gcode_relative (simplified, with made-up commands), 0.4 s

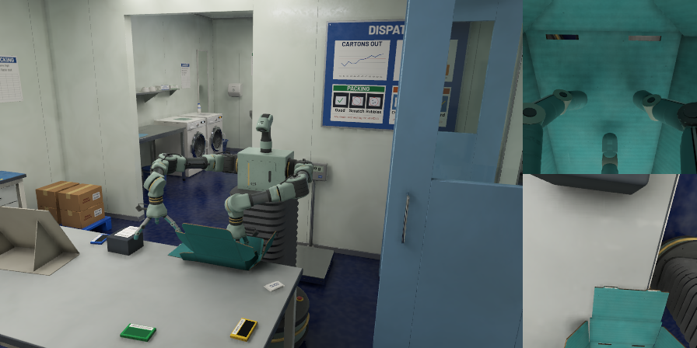R 602 -321 889, 0 1 -100, -91 41 0, 142, tips 0 -109 127, 94 54 130, -95 55 129. L 557 45 828, 0 1 -100, 85 52 0, 55, tips 0 36 147, 31 -18 147, -31 -18 146. Base. Camera 1994 648 1619, -91 -31 -26, -33 94 1

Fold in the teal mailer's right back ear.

T1 G91 G1 X3.5 Y-4.1 Z-1.2 A0.0 B0.3 C0.4 S142.1
T2 G91 G1 X-0.4 Y0.5 Z-11.5 A0.0 B0.0 C0.0 S55.7
